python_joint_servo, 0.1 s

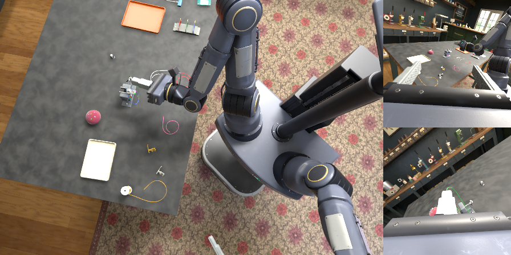R joints -28 -8 -56 150 33 -76 173, 287 -502 162, 44 -89 -12, -82 -35 -45, 0. L joints 5 41 9 75 58 89 74, 509 23 235, -24 -97 -7, -96 23 13, 110. Torso joints 447. Camera 374 -132 960, -14 -14 -98, -72 69 1
right.servo_j([-0.485, -0.147, -0.985, 2.620, 0.583, -1.322, 3.026])
right.gripper.move(0.000)
left.servo_j([0.092, 0.723, 0.161, 1.316, 1.006, 1.545, 1.296])
left.gripper.move(0.110)
torso.move(0.447)

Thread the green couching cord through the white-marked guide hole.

right.servo_j([-0.796, -0.175, -1.313, 2.623, 0.511, -1.392, 3.038])
right.gripper.move(0.001)
